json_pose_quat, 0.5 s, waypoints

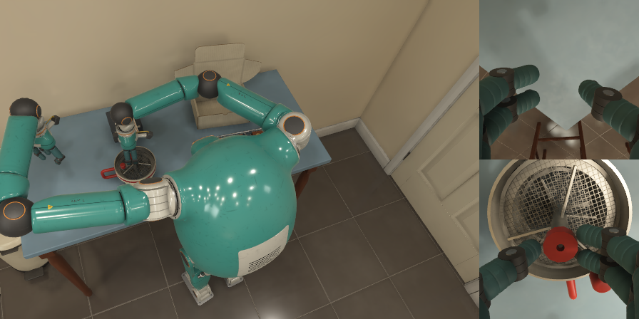R 337 205 949, -1 0 -100, -94 33 1, 29, tips 0 -23 146, 12 22 146, -12 23 147. L 373 448 1055, 2 2 -100, -84 -53 -3, 32, tips 0 25 146, 12 -24 147, -12 -24 147. Base. Camera -442 361 2129, 42 -35 -84, -51 -85 11
{"right": {"position": [0.337, 0.205, 0.949], "rotation": [0.003, 0.578, -0.816, -0.001], "gripper": 0.029, "thumb": [0.000, -0.023, 0.146], "index": [0.012, 0.022, 0.146], "middle": [-0.012, 0.023, 0.147]}, "left": {"position": [0.373, 0.448, 1.055], "rotation": [0.012, -0.876, 0.482, -0.005], "gripper": 0.032, "thumb": [0.000, 0.025, 0.146], "index": [0.012, -0.024, 0.147], "middle": [-0.012, -0.024, 0.147]}, "base": [0.000, 0.000, 0.000]}

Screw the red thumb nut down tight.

{"right": {"position": [0.336, 0.207, 0.949], "rotation": [0.001, 0.922, -0.388, -0.001], "gripper": 0.028, "thumb": [0.000, -0.022, 0.146], "middle": [-0.012, 0.021, 0.147]}}
